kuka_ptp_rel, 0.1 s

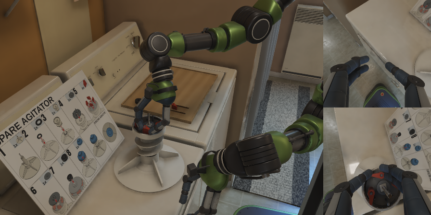R joints -41 50 44 38 -92 47, 571 315 197, 27 39 -88, 95 -27 17, 19, tips 0 -19 145, 12 13 145, -12 22 147. L joints 57 -5 113 47 -93 69, 400 520 137, 39 31 -87, 62 -79 0, 36, tips 0 27 146, 12 -26 147, -12 -26 147. Torso joints 812. Base. Camera 341 1038 776, 21 -80 -56, -97 -26 1

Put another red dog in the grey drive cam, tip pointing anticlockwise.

R: GRIP(22.1)
R: SET_thumb({thumb_x 0.0, thumb_y -1.3, thumb_z 0.2})
R: SET_index({index_x 0.0, index_y 1.0, index_z 0.0})
R: SET_middle({middle_x 0.0, middle_y 1.4, middle_z 0.0})
L: GRIP(36.2)
